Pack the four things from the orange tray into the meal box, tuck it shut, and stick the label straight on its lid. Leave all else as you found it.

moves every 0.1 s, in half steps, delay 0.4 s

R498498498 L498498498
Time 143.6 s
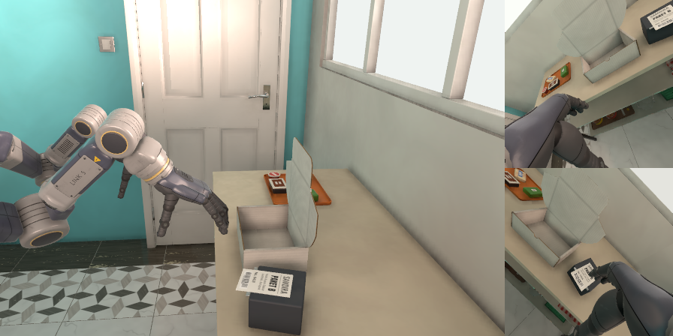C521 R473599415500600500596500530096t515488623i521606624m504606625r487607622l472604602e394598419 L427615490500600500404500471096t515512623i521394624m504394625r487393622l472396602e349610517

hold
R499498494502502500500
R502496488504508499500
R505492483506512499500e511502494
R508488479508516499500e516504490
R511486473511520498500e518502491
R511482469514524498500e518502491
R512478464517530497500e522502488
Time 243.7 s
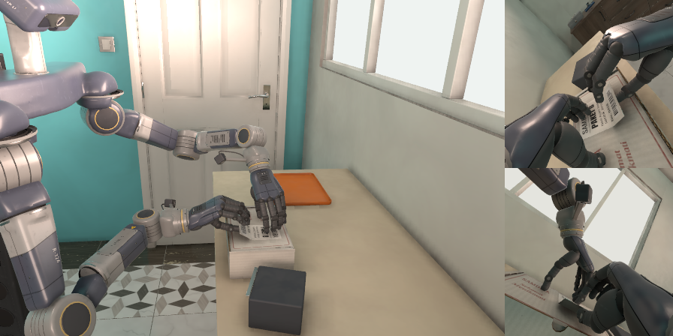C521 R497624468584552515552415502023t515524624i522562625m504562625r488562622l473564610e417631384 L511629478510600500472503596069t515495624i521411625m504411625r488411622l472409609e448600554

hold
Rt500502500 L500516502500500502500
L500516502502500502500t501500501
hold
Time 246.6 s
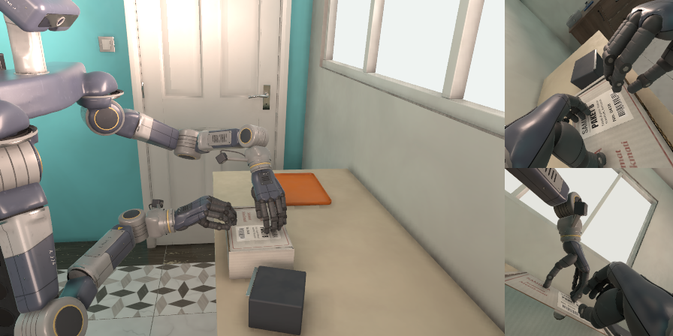C521 R488624467585551515552414501017t515531624i521563626m504562625r488562622l473564610e414632382 L512629477507600501472501596069t515495624i521411625m505412625r488411622l472409609e450599553

R450532494496502501500 L507500497522498512500t500500499
R462552496492504501500 L509500497526498513500
R484566497492504501500 L512500498526498513500
R510560502494502501500 L512502498524498512500
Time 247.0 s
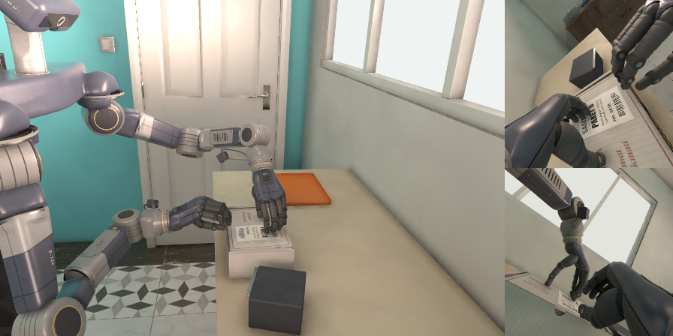C521 R482625466585551515552414501017t515531624i521563626m504562625r488562622l473564610e413631380 L512628477504600507473494596069t515495625i521411625m504411625r488411622l472409609e453596552

R530544505496502501500 L511502498521498510500m499498500
R530524503 L498504500515498507500
R514508500 L478506500510498504500
L460508499
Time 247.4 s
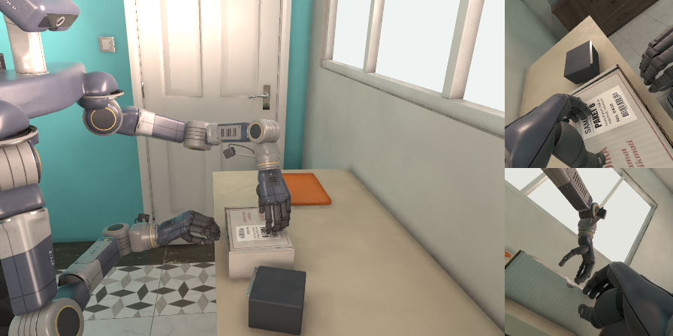C521 R478636465585552510552415505017t515531624i521563626m504562625r488562622l473564610e413631380 L513627477496598521473478594068t515495624i522412625m504413625r488411622l472409609e459589546

Ri501502500m500501501 L452508498m501498500e488506520
L452508496i501498500
L452508496
L454508496m501498501
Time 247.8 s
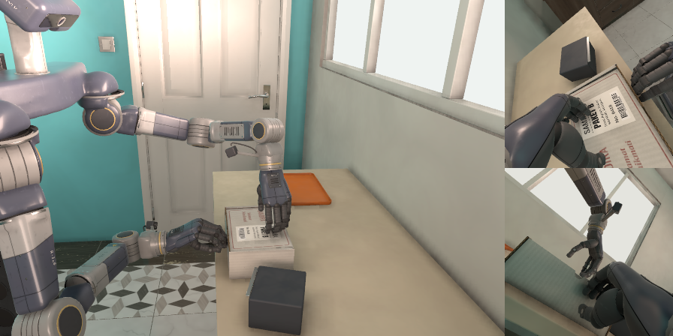C521 R482640466585553509552415505016t515531624i520561625m504562625r488562622l473564610e413632382 L510626476492596528473471592068t515495624i520413625m503412625r488411622l472409609e461586543

L454508496m501499501
L454508496i502498500
Ri500502501m499502501 L456508497
L466508498i502498500
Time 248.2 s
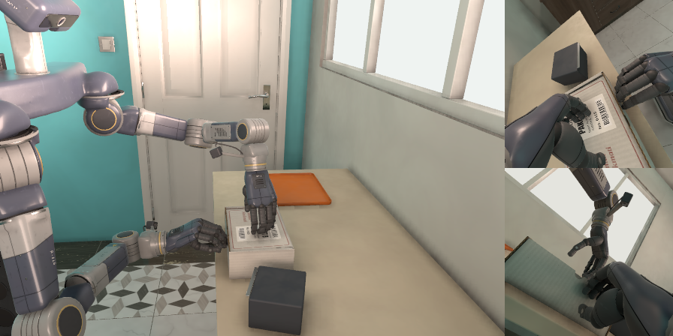C521 R482640466585553509552415505016t515531624i521562625m504562625r488562622l473564610e413632382 L502626475492596529473470592068t515495624i520412625m504411625r488411622l472409609e460587547

Lm501498501
Rm500502500
hold
hold
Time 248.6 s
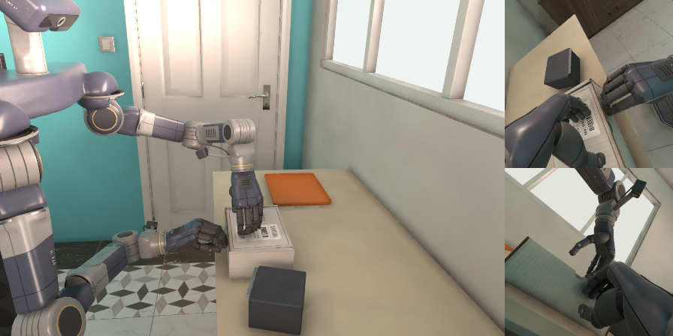C521 R482640466585553509552415505016t515531624i521562625m504562625r488562622l473564610e413632382 L493627474493596529473470592068t515495624i521412625m504412625r488411622l472409609e457590549

R486490498t500492500i500512500m500511500r500509500l500509500 L495484503e506484501
R472476495t500484500i499523499m501516500r500514500l500513500 L495460507e510472502
R469460489499500504500t500482500i500519499m500518500r500513500l500516500 L498446524500494500500i499500500e502472512
R474450484499500506500i500509500m500511500r500512500l500512499 L498446546500490498500i499501500m499501499e486480532
R481444483499500508500m500504500 L500454571498486498500e472486548
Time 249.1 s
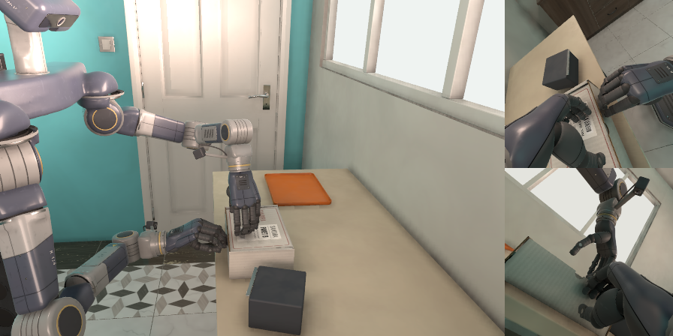C521 R482640466585553509552415505017t515531624i521563626m504563625r488563622l473565610e413632382 L492626474492595529473470592069t515495624i522411625m504412626r488411622l472409609e457590549

R487442480498500510500 L502466587498484498500e461494554
R489440478498500512500i500499500l500501500 L503472590499482496500e457496554
R489442480498500510500 L505476582498484498500
R491452482499500508500 L502480563498488498500
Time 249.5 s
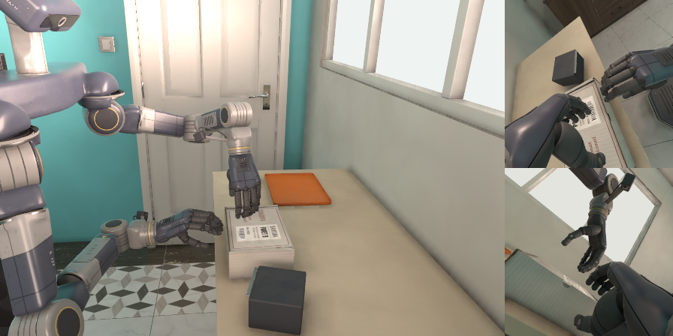C521 R476631463583556509555417506055t515513624i521583625m504582625r488579622l472583609e413630379 L492615482491595528468470590069t515495624i521411625m504411626r488411622l472409609e456585553

R492464485499500506500 L501486543500492498500
R495482491 L498492522
L499496506500498500500
hold
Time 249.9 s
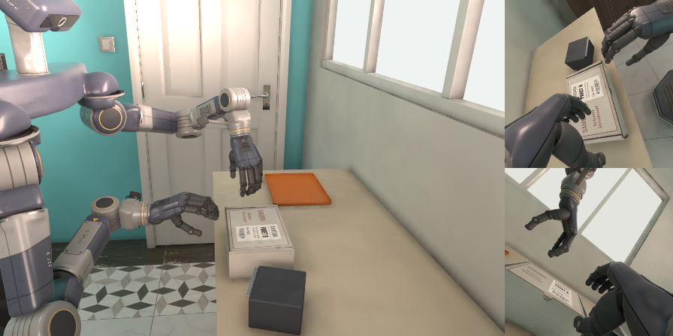C521 R474619459578562508562422507056t515511624i521582625m504582625r488582622l472584609e413630377 L494610501490596525457473586069t515495624i521411625m504411625r488411622l472409609e447584565

hold
hold
hold
R496498497
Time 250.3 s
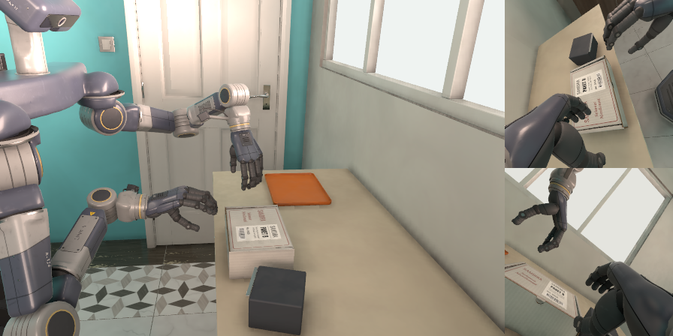C521 R473616458576564508564423507056t515511624i521582625m504582625r488582622l472584609e412630377 L494608505490596525454474585069t515495624i521411625m504411625r488411622l472409609e444584568

hold
hold
hold
hold
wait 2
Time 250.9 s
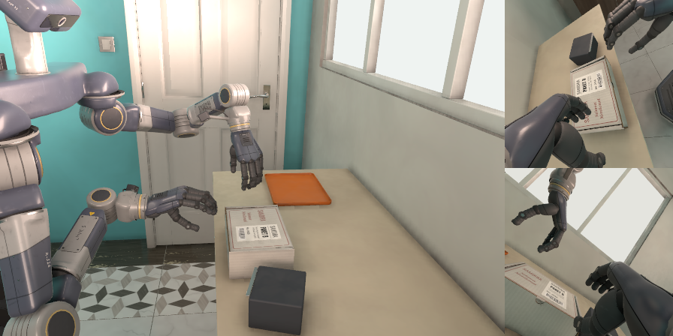C521 R473615457577564508563423507056t515511624i521582625m504582625r488582622l472584609e412630377 L494608505490596525454473585069t515495624i521411625m504411625r488411622l472409609e444584568

hold
hold
hold
hold
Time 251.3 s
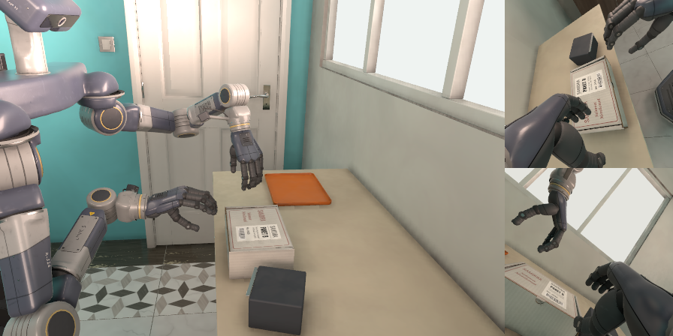C521 R473616457577564508563423507056t515511624i521582625m504582625r488582622l472584609e412630377 L494608505490596525454473585069t515495624i521411625m504411625r488411622l472409609e444584568

hold
hold
hold
hold
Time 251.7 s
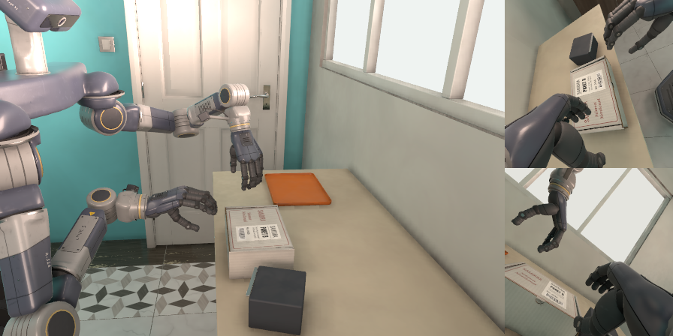C521 R473616457577564508563423507056t515511624i521582625m504582625r488582622l472584609e412630377 L494608505490596525454473585069t515495624i521411625m504411625r488411622l472409609e444584568

done
